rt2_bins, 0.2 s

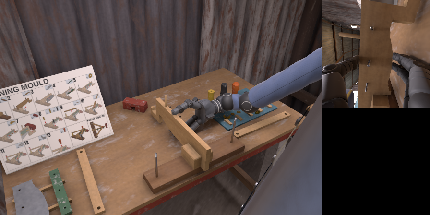R 727 -273 903, 11 99 -1, 6 -1 -100, 81, tips 0 -54 176, 15 49 178, -15 51 178. Base. Camera 58 247 1593, 67 -45 -59, -58 -82 -3

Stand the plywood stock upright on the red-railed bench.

0 128 128 128 128 128 128 141 128 105 132 128 146 131 128 145 130 128 128 128
